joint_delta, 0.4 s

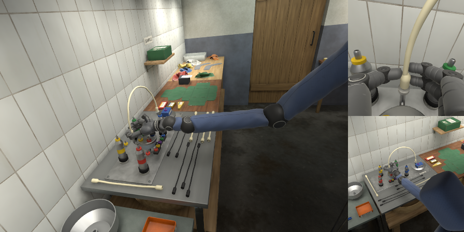R joints 25 23 0 66 9 -21 108, 1067 -679 143, 88 -41 -24, -41 -91 5, 10, tips 0 -18 159, 15 11 159, -15 17 161. Torso joints 936. Base. Camera 882 290 701, -7 -88 -47, -98 15 -12

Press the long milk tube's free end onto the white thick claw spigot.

R500497500484501515499490t500519488i500488493m500482490 B500500500
